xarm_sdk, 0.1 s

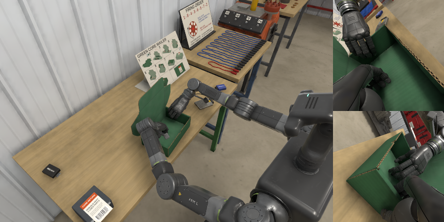R 668 -130 836, 35 12 -93, -26 97 3, 4, tips 15 36 124, 21 55 125, 4 56 125, -12 57 121, -28 56 109. L 621 32 817, 1 -1 -100, -25 97 -1, 63, tips 14 -8 124, 22 -86 126, 4 -85 125, -12 -86 122, -27 -88 109. Base. Camera 58 548 1796, 50 -50 -71, -71 -71 0
right.set_servo_cartesian([668.0, -130.1, 835.8, 178.1, 22.0, -165.7])
right.set_gripper_position(36)
right.move_thumb(15.2, 36.4, 124.1)
right.move_index(21.0, 55.3, 125.0)
right.move_middle(3.5, 55.7, 125.2)
right.move_ring(-12.3, 56.6, 121.1)
right.move_little(-27.8, 55.9, 109.4)
left.set_servo_cartesian([621.4, 31.7, 817.2, -179.5, 0.6, -165.7])
left.set_gripper_position(559)
left.move_thumb(14.4, -7.7, 124.2)
left.move_index(21.7, -86.5, 125.8)
left.move_middle(3.7, -85.0, 125.3)
left.move_ring(-12.3, -85.6, 121.9)
left.move_little(-27.3, -87.8, 109.2)
base.move(0.0, 0.0, 0.0)

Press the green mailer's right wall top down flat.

right.set_servo_cartesian([669.6, -129.3, 829.4, 178.1, 24.9, -165.7])
right.set_gripper_position(0)
right.move_thumb(18.4, 65.5, 110.6)
right.move_index(20.0, 39.3, 118.0)
right.move_middle(4.5, 45.7, 120.2)
right.move_ring(-12.1, 53.4, 120.5)
right.move_little(-26.8, 53.5, 108.2)
left.set_servo_cartesian([618.5, 34.0, 800.1, -180.2, -0.1, -165.6])
left.set_gripper_position(538)
left.move_thumb(17.4, -11.7, 125.2)
left.move_index(20.7, -86.7, 126.4)
left.move_middle(3.3, -87.1, 126.1)
left.move_ring(-12.4, -85.5, 121.9)
left.move_little(-27.5, -88.2, 109.5)
base.move(0.0, 0.1, 0.0)
